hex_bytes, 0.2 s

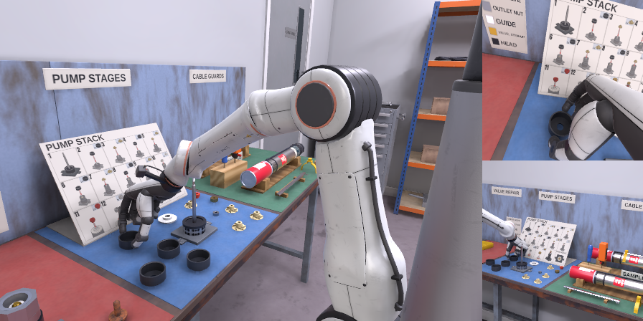R -293 450 731, -28 93 -26, -68 0 73, 39, tips 22 25 173, 22 107 171, 9 62 105, -13 57 93, -31 56 84. Camera 1281, 1 30 96, 100 -3 0

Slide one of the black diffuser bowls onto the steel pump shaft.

7E87FE834800800800B657FE80A7B57FF7EA7A68008008007F27FF802800800800
